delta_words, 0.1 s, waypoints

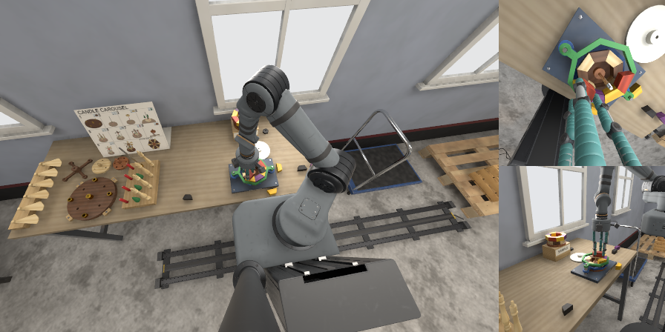R -7 795 371, 1 100 -1, 3 1 100, 40. Base. Camera 937, 0 89 46, 100 0 0

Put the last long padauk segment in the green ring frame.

R left 22 down 9 away 10 tipaway 0 close 8 B500501500
